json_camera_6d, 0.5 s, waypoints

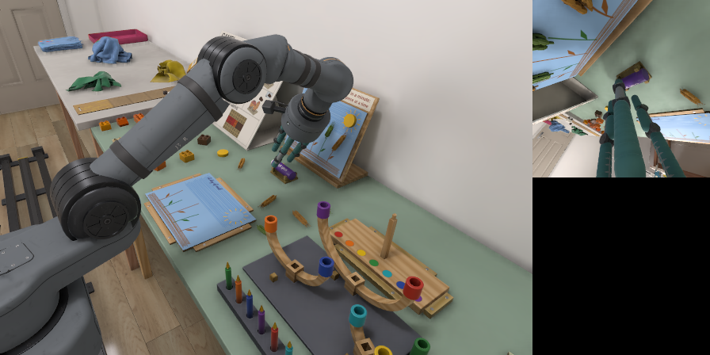R 39 -58 968, -30 46 83, 47 83 -29, 42. Base. Camera 1276, 1 -84 -55
{"arm": {"position": [0.039, -0.058, 0.968], "rotation": [0.827, -0.307, 0.471, 0.474, 0.831, -0.291], "gripper": 0.042}, "base": [0.000, 0.000, 0.000]}

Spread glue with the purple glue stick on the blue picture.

{"arm": {"position": [0.045, -0.036, 0.982], "rotation": [0.831, -0.300, 0.468, 0.467, 0.834, -0.295], "gripper": 0.035}, "base": [0.000, 0.001, 0.000]}
